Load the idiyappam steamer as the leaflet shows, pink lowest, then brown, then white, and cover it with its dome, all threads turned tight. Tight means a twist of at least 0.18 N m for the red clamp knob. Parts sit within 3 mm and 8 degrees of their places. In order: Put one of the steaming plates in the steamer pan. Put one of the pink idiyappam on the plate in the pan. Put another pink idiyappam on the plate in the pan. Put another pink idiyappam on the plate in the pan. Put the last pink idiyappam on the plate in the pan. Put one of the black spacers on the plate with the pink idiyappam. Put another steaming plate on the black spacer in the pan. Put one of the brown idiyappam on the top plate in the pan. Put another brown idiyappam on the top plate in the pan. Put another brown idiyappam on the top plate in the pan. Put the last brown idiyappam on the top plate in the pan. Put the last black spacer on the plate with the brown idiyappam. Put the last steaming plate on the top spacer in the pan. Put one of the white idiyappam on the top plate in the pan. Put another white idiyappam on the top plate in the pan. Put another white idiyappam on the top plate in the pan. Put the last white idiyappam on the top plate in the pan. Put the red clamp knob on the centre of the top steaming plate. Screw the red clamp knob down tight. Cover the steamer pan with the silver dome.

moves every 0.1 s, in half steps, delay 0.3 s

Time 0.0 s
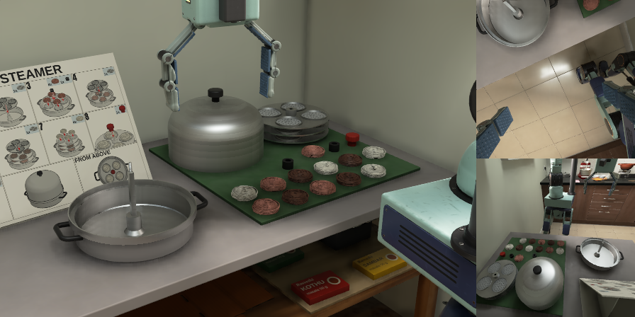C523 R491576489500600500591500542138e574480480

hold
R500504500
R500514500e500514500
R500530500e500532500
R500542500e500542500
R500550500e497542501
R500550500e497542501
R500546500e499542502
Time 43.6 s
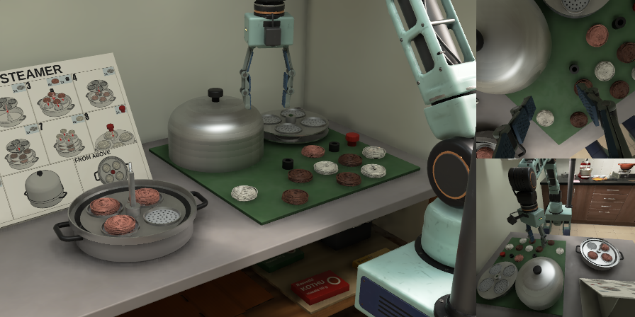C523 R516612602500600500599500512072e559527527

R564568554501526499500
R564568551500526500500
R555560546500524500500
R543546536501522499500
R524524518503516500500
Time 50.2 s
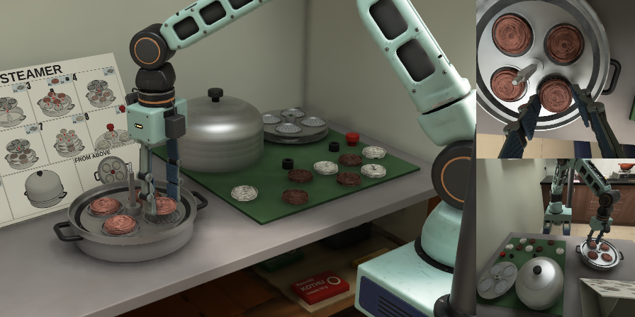C523 R462636529500600500558500581053e539528509

R500502500500500500515
hold
hold
hold
hold
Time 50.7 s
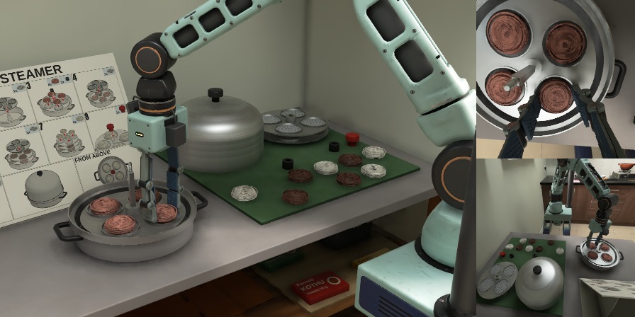C523 R462639529500600500558500581054e538529510

hold
R500474500
R500444500
R499416499
R500406500500500500478
R505400507
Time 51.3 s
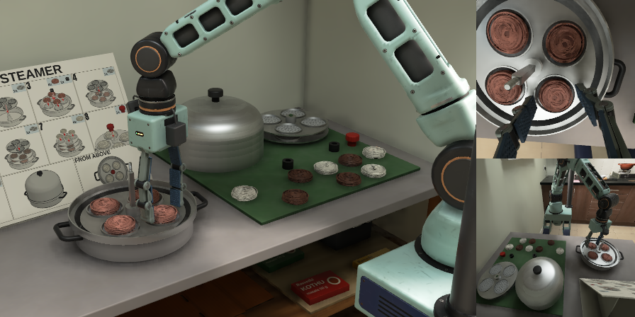C523 R463637529500600500558500581068e538528509

R514414518
R534456543500502500500
R557500569500504500500
R567522581499504499500
R567526581499504499500
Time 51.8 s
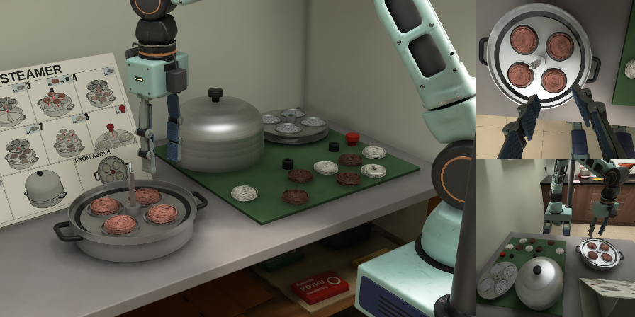C523 R464613530500600500558500581048e546523506

R566526580501504499500
R566524580501506499500
R566524580
R566526580500504500500
R566526580500506500500
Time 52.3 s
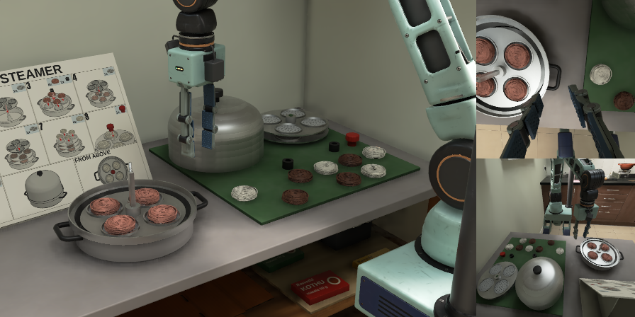C523 R479616548500600500561501579046e554520510

R566524580
R566524580503504500500
R566524580503504500500
R566524577501504499500
R567524581501506499500
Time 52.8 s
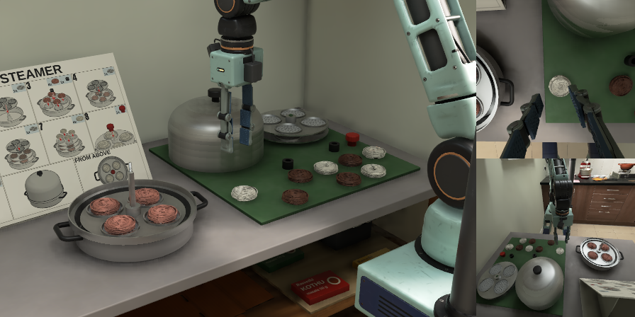C523 R497623570500600499565501576046e559521517

R566524580500506500500
R564524578500504500500
R555520565503504500500
R541516550503504500500
R521508527
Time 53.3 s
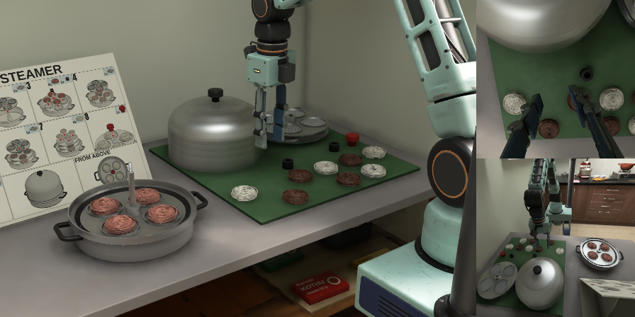C523 R517630593500600499568500573046e562526527

R508502509
hold
hold
R500532500
R501560499
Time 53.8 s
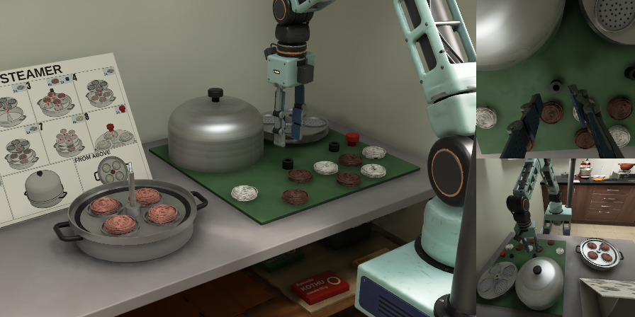C523 R526633604500600500570500572046e564529533

R501566499
R500548500
R500534500
R500522500
R500510500
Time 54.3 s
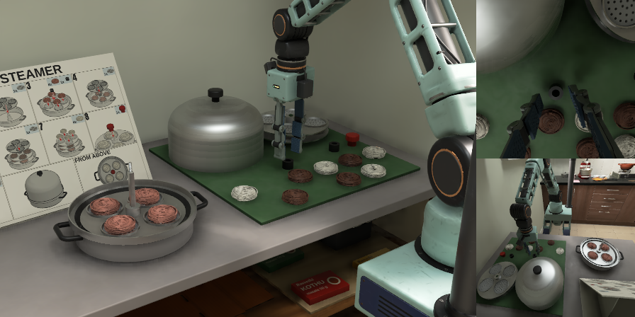C523 R527643604500600500570500572046e563532536

hold
hold
R500500500500500500473
hold
hold
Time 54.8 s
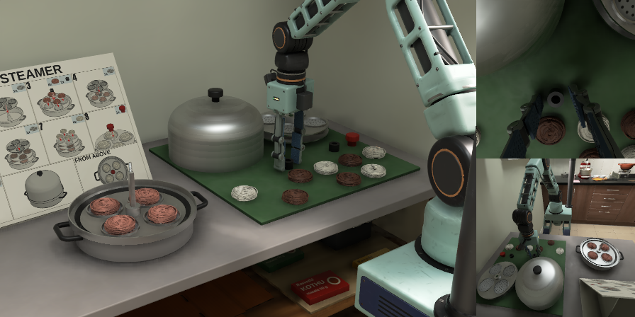C523 R527648604500600500570500572046e562533538

hold
hold
hold
hold
hold
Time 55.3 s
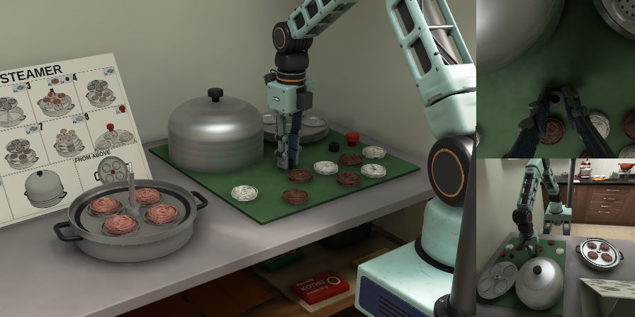C523 R527648604500600500570500572024e562533538

R499474499
R494446495
R475434477
R453438456
R434450439
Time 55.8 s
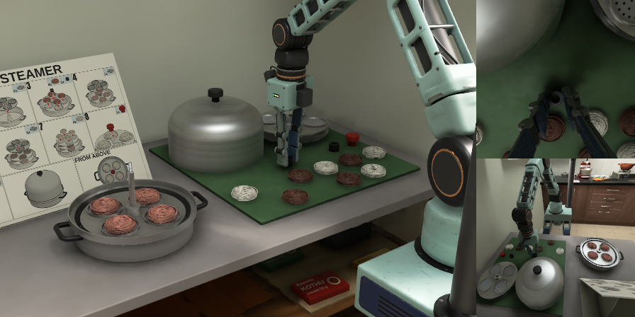C523 R526645604500600500570500572024e563533537

R427462432
R425470431
R426472429
R425470428
R424470429
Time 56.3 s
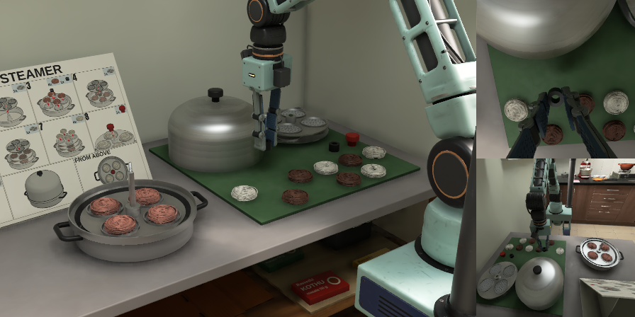C523 R511631590500600501570499572024e560526527

R425472431
R425470431
R425468431e481502486
R424470429e477504487
R424472429
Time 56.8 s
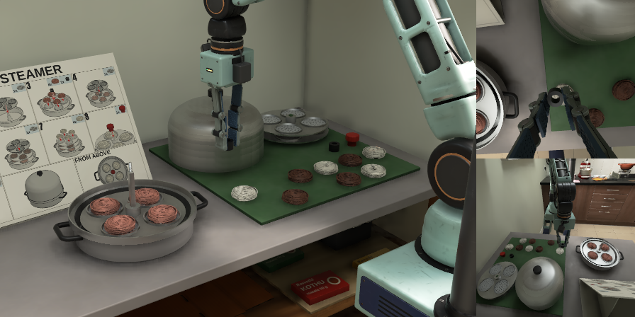C523 R492624573500600501570499571024e554524518

R424472429
R425472431
R425472431
R425476428
R425480431
